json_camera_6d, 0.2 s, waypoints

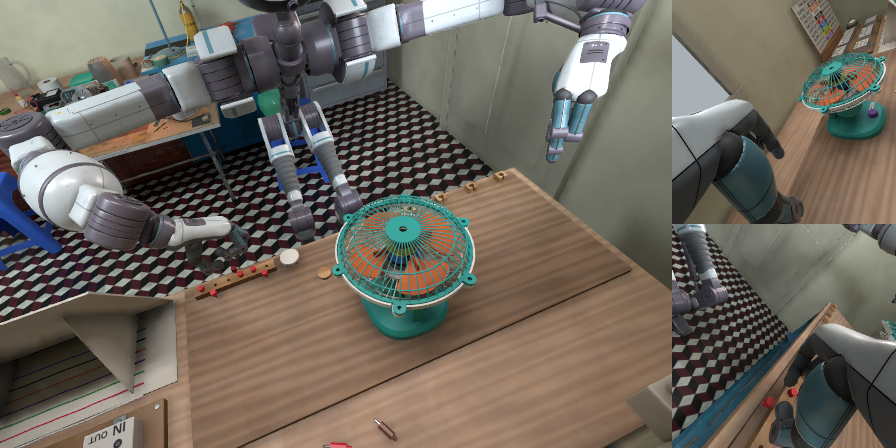R -244 90 773, 26 74 62, 81 -52 28, 11, tips 24 35 133, 26 80 135, 8 54 93. L 392 -147 600, 6 78 63, 43 -58 69, 38, tips 22 -18 153, 22 -98 155, 9 -54 92. Base. Camera 1454, -13 -67 -73
{"right": {"position": [-0.244, 0.090, 0.773], "rotation": [-0.531, -0.431, 0.730, 0.808, -0.517, 0.283], "gripper": 0.011, "thumb": [0.024, 0.035, 0.133], "index": [0.026, 0.080, 0.135], "middle": [0.008, 0.054, 0.093]}, "left": {"position": [0.392, -0.147, 0.600], "rotation": [-0.900, -0.229, 0.370, 0.431, -0.585, 0.687], "gripper": 0.038, "thumb": [0.022, -0.018, 0.153], "index": [0.022, -0.098, 0.155], "middle": [0.009, -0.054, 0.092]}, "base": [0.000, 0.000, 0.000]}

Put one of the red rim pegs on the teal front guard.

{"right": {"position": [-0.244, 0.091, 0.774], "rotation": [-0.531, -0.431, 0.730, 0.808, -0.517, 0.283], "gripper": 0.010, "thumb": [0.024, 0.036, 0.133], "index": [0.026, 0.080, 0.135], "middle": [0.008, 0.054, 0.093]}, "left": {"position": [0.392, -0.147, 0.600], "rotation": [-0.900, -0.229, 0.370, 0.431, -0.585, 0.687], "gripper": 0.038, "thumb": [0.022, -0.018, 0.153], "index": [0.022, -0.098, 0.155], "middle": [0.009, -0.054, 0.093]}, "base": [0.000, 0.000, 0.000]}
